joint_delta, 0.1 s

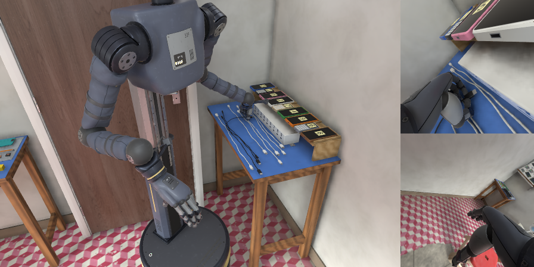R joints -28 13 17 131 29 -71 -14, 340 -301 209, 0 0 -100, 99 17 0, 96, tips 15 -12 123, 21 106 124, 4 106 125, -13 107 122, -28 104 102. L joints -33 15 33 77 -13 -61 105, 46 612 -5, -3 6 -100, 54 -84 -7, 2, tips 17 -34 105, 18 -59 107, 6 -43 68, -10 -40 61, -21 -40 55. Torso joints 927. Base. Camera 752 -673 830, -55 64 -54, 78 62 -5

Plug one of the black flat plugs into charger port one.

Rt500500500i500500500m500500500r500500500l500500500 L493499504516504491494498t502486493i503514492m500500498r500500499l500499498
